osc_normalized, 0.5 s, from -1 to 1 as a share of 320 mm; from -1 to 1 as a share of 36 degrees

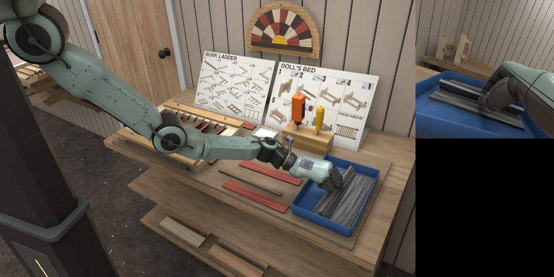R 431 -651 878, 16 -57 -81, -34 -80 50, 0, tips 20 45 148, 22 66 150, 8 54 76, -14 52 67. Camera -413 -659 1642, 73 40 -56, 41 -91 -12

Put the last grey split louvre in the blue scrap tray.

[0.003, 0.015, -0.014, -0.014, 0.007, 0.000, 1.00, -0.008, -0.038, 0.011, -0.005, 0.034, 0.010, 0.000, 0.000, 0.000, 0.000, 0.000, 0.000]
